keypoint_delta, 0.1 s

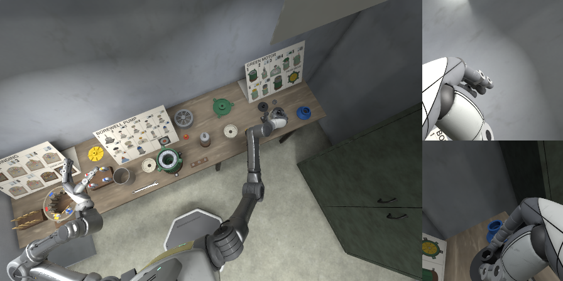R 402 1258 543, 14 57 81, 98 0 -17, 9, tips 16 32 134, 17 66 135, 7 48 70, -11 46 61. L -533 883 152, 25 -7 97, 97 -1 -25, 104, tips 9 10 133, 25 -112 135, 7 -113 135, -11 -113 131. Base. Camera 1436, -1 96 28, 100 1 0

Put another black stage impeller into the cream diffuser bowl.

R501503499508499499491499502t501507498i501493498m500500500r500499499 L500500500500500500500500500 B500500500
